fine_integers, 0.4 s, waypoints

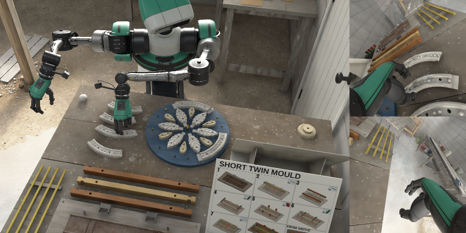R 399 -536 122, -1 0 -100, 77 -63 -1, 46, tips 15 16 124, 24 77 125, 6 77 125, -9 40 66, -21 39 59. L 476 -211 59, -1 0 -100, -100 4 1, 47, tips 15 -16 124, 23 -77 126, 6 -78 126, -10 -40 66, -22 -39 60. Base. Camera 1579 -47 1309, -68 5 -73, 5 100 1
39934,-53568,12224,-28340,-13400,96,4647,1510,1593,12415,2389,7735,12538,621,7744,12539,-949,4039,6571,-2127,3910,5945,47553,-21067,5868,21720,-22636,-137,4676,1516,-1601,12446,2330,-7734,12551,644,-7821,12552,-1019,-3999,6577,-2168,-3939,5963,0,0,0

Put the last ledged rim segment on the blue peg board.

39953,-53534,12274,-28366,-13401,122,4679,1516,1577,12416,2387,7734,12537,618,7750,12535,-950,4042,6577,-2087,3894,5882,47786,-21035,3312,21640,-22793,5,4690,1540,-1589,12446,2328,-7751,12553,641,-7863,12550,-1024,-3991,6568,-2122,-3942,5941,3,0,-1
